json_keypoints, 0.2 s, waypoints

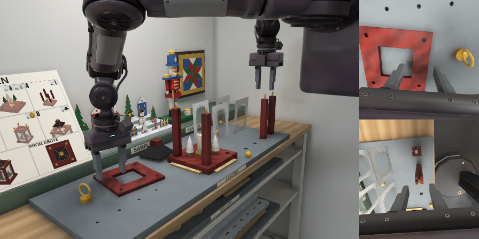R 389 -304 220, 0 2 -100, -100 -1 0, 40. L 543 287 58, 0 0 -100, 15 99 0, 58. Base. Camera -82 719 391, 64 -73 -26, -76 -65 -3
{"right": {"points": [389.9, -305.5, 340.0, 419.7, -303.4, 219.9, 359.2, -303.8, 220.1]}, "left": {"points": [542.5, 287.0, 177.5, 548.7, 325.8, 57.7, 536.9, 249.1, 57.4]}, "base": [0.0, 0.0, 0.000]}

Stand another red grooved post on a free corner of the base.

{"right": {"points": [390.0, -309.7, 295.1, 419.8, -308.8, 175.0, 359.3, -309.0, 175.2]}, "left": {"points": [543.4, 287.3, 176.7, 549.5, 326.1, 56.9, 537.6, 249.4, 56.6]}}
